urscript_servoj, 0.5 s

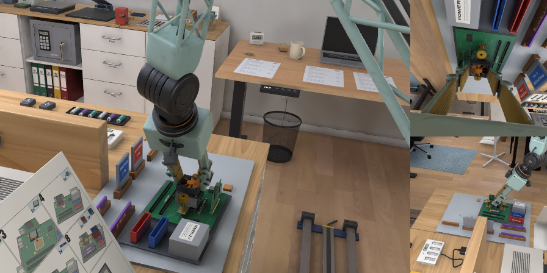R joints 34 40 129 -100 26 157, 503 -498 108, -4 -50 -87, 100 -8 0, 55. Torso joints 156. Base. Camera 290 388 682, 18 -87 -45, -97 -24 7
servoj([0.5973, 0.6962, 2.2476, -1.7371, 0.4519, 2.7480])
rq_move(176)
set_torso([0.156])
set_base([0.000, 0.000, 0.0000])

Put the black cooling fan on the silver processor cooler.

servoj([0.5998, 0.7331, 2.2465, -1.8162, 0.4594, 2.8291])
rq_move(190)
set_base([0.000, 0.000, -0.0004])
